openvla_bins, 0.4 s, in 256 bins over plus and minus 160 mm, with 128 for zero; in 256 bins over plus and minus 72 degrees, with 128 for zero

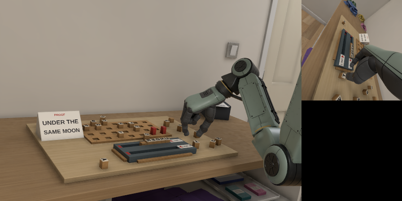R 144 106 1089, -17 87 47, -98 -9 -19, 12, tips 20 34 149, 21 78 150, 8 52 89, -14 48 79. Camera 398, 12 -97 -22

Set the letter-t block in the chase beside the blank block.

139 134 134 130 117 125 27 128 128 128 128 128 128 128 128 128 128 128 128
